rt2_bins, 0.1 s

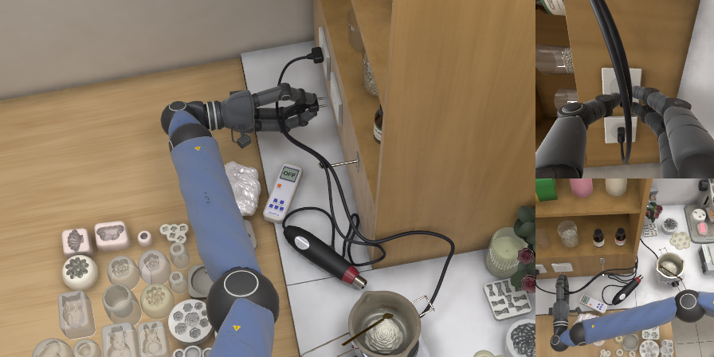R 1084 -559 138, 0 -100 -8, 3 8 -100, 12, tips 0 -17 176, 15 17 178, -15 18 178. Camera 48 -400 1677, 49 -3 -87, -17 -98 -6

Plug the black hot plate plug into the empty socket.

0 128 126 128 128 128 128 255 128 128 128 128 128 128 128 128 128
